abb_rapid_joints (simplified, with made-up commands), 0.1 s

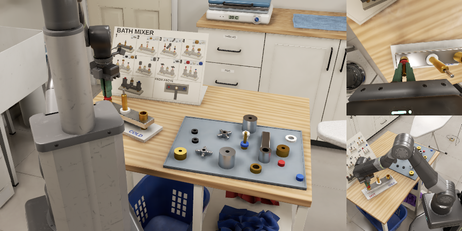R joints 17 46 76 0 58 44, 570 -225 107, 0 0 -100, -88 -48 0, 9. Torso joints 481. Base. Camera -660 67 737, 78 -36 -51, -42 -91 0
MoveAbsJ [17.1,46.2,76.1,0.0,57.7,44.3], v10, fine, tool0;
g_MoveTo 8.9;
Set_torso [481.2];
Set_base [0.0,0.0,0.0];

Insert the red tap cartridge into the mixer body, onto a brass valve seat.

MoveAbsJ [17.2,47.5,76.5,-0.1,56.0,44.5], v80, fine, tool0;
g_MoveTo 0.1;
Set_base [-0.1,0.1,0.0];
